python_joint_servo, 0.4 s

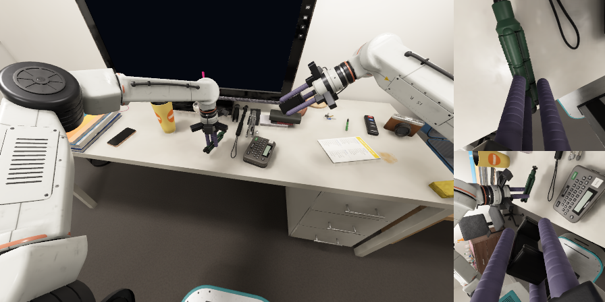R joints 100 45 96 80 -21 -88 -172, 680 -99 282, 0 74 -67, 81 -39 -44, 41. L joints 116 31 53 85 -41 -81 43, 682 173 66, 2 -3 -100, -37 -93 2, 21. Torso joints 590. Camera 136 12 599, 69 12 -72, 17 -99 0
right.servo_j([1.750, 0.777, 1.671, 1.398, -0.363, -1.541, -3.010])
right.gripper.move(0.041)
left.servo_j([2.027, 0.541, 0.923, 1.480, -0.711, -1.421, 0.759])
left.gripper.move(0.021)
torso.move(0.590)

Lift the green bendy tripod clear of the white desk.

right.servo_j([1.739, 0.738, 1.688, 1.402, -0.398, -1.513, -2.983])
right.gripper.move(0.032)
left.servo_j([2.024, 0.684, 1.017, 1.554, -0.750, -1.364, 0.473])
left.gripper.move(0.017)
